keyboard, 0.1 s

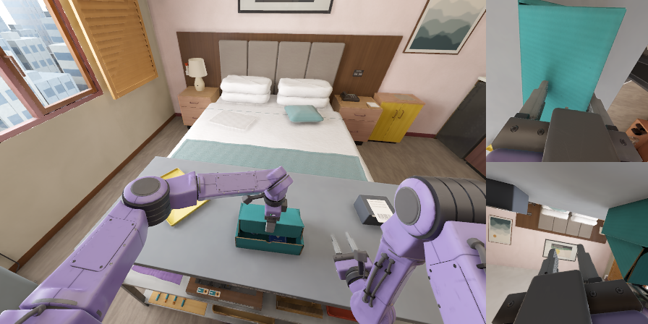R 336 606 319, 11 23 97, -92 39 1, 36. L 99 598 387, 0 100 4, -13 4 -99, 67. Base. Camera 1551, 0 64 77, 100 0 0

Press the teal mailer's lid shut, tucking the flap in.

R> d13 r3 w3 q1 l4 L> f6 s2 i3 x2
